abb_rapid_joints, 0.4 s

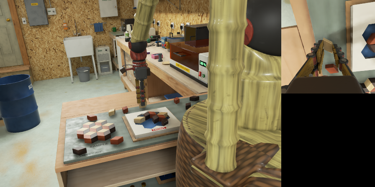R joints 10 42 28 72 0 37 103, 690 -115 57, 0 0 -100, -92 39 0, 24. Torso joints 389. Base. Camera -221 449 499, 80 -49 -35, -55 -83 -7
MoveAbsJ [10.0,42.4,28.1,71.8,0.2,37.2,102.8], vmax, fine, tool0;
g_MoveTo 24.4;
Set_torso [388.6];
Set_base [0.0,0.0,0.0];

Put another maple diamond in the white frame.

MoveAbsJ [8.8,35.7,29.3,77.6,0.1,37.1,112.2], vmax, fine, tool0;
g_MoveTo 14.6;
Set_base [0.0,0.1,0.0];
